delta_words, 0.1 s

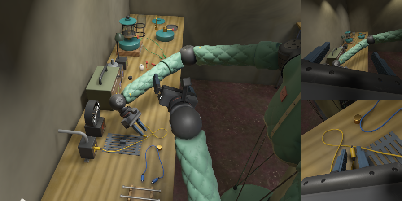R -42 1002 914, 63 70 -34, -48 1 -88, 26. L 72 505 684, -11 7 99, 93 36 7, 110. Base. Camera 1037, 0 65 76, 100 0 0

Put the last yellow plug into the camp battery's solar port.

R right 6 down 10 away 6 tipaway 0 L right 0 B500500500
